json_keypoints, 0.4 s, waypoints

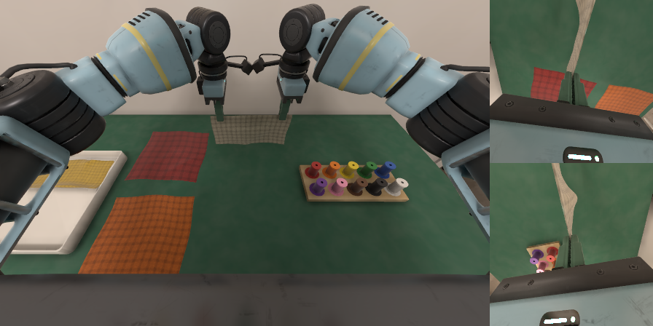R 619 -115 179, 1 1 -100, 100 2 1, 2. L 620 76 174, 0 0 -100, -100 -1 0, 2. Base. Head 0 52. Camera 197 -1 480, 62 0 -79, 0 -100 0
{"right": {"points": [618.5, -116.1, 298.9, 608.3, -115.4, 178.8, 630.2, -114.9, 178.9]}, "left": {"points": [620.1, 75.3, 294.3, 608.7, 75.4, 174.3, 630.6, 75.6, 174.2]}, "base": [0.0, 0.0, 0.000], "head": [0.000, 0.906]}

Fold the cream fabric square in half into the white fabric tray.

{"right": {"points": [618.4, -115.3, 298.8, 609.3, -114.8, 178.7, 629.7, -114.4, 178.9]}, "left": {"points": [620.4, 76.1, 294.0, 608.8, 76.2, 174.1, 631.1, 76.4, 174.0]}, "base": [-3.1, 25.9, 0.000]}
